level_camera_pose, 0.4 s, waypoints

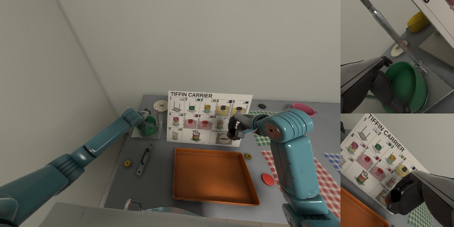R 273 420 269, 0 100 0, 9 0 100, 37, tips 15 19 124, 21 71 126, 4 70 125. L -145 573 421, 0 100 1, -6 1 -100, 96, tips 14 37 105, 21 -130 107, 4 -131 108. Base. Head 5 48. Camera 621, 0 74 67, 100 0 0
R568605317500600500509500600037t500500500i500500500m500500500 L464643355500600501494501400096t500500500i500500500m500500500 B500500500 E500500

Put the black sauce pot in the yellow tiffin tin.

R568605317500600500509500600022t502516497i499490498m500495499 L464639355500600501494501400096t502501500i500500499m500500499
